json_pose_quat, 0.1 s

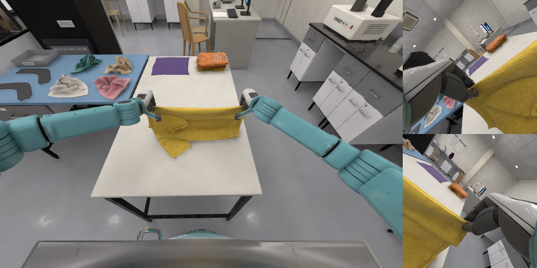R 642 -190 988, 42 1 -91, 91 2 42, 0, tips 14 36 125, 21 48 125, 7 50 125. L 634 220 989, 43 1 -90, -90 -2 -43, 0, tips 15 -34 125, 21 -49 125, 6 -50 126. Base. Head 0 52. Camera 116 0 1447, 62 0 -79, 0 -100 0
{"right": {"position": [0.642, -0.190, 0.988], "rotation": [0.149, 0.684, 0.697, 0.155], "gripper": 0.000, "thumb": [0.014, 0.036, 0.125], "index": [0.021, 0.048, 0.125], "middle": [0.007, 0.050, 0.125]}, "left": {"position": [0.634, 0.220, 0.989], "rotation": [0.157, -0.696, 0.683, -0.153], "gripper": 0.000, "thumb": [0.015, -0.034, 0.125], "index": [0.021, -0.049, 0.125], "middle": [0.006, -0.050, 0.126]}, "base": [0.000, 0.000, 0.000], "head": [0.000, 0.906]}

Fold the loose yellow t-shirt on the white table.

{"right": {"position": [0.639, -0.190, 0.987], "thumb": [0.020, 0.073, 0.106], "index": [0.018, 0.025, 0.113], "middle": [0.005, 0.038, 0.119]}, "left": {"position": [0.631, 0.220, 0.988], "thumb": [0.020, -0.071, 0.107], "index": [0.018, -0.025, 0.112], "middle": [0.005, -0.037, 0.119]}, "head": [-0.002, 0.906]}
